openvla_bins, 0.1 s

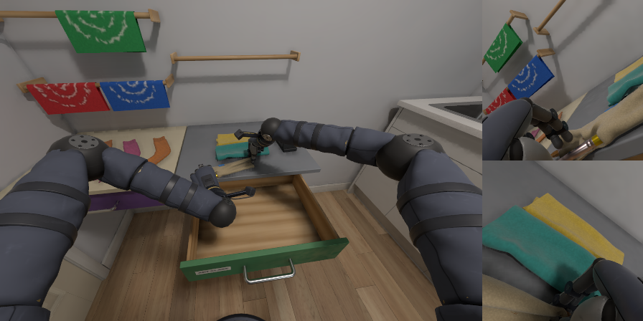R 47 -7 701, -8 79 61, -19 -61 77, 0, tips 15 37 125, 24 50 126, 7 49 126, -10 42 61, -22 40 55. L -129 68 603, -30 20 93, 34 94 -9, 24, tips 15 -27 125, 24 -66 125, 6 -66 125, -10 -40 66, -22 -39 59. Base. Head 0 39. Camera 1256, 0 -78 -63

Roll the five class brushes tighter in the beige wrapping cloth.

128 128 128 128 128 128 0 128 128 128 128 128 128 128 128 128 128 128 128 128 128 128 128 129 129 128 128 128 64 128 128 128 128 128 128 128 128 128 128 128 128 128 128 128 128 128 128 128 128
